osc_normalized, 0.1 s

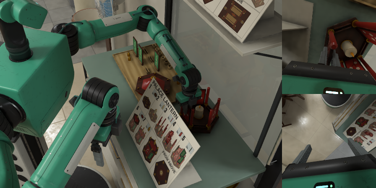R 455 -208 1308, 0 0 -100, 0 100 0, 110. L 603 335 942, 1 0 -100, 71 70 0, 11. Base. Camera 733 -708 2064, -23 68 -70, 95 31 -2

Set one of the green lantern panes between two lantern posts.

[0.000, 0.000, 0.000, 0.000, 0.000, 0.000, -1.00, 0.000, 0.000, 0.071, 0.000, 0.000, 0.000, 0.74, 0.000, 0.000, 0.000]
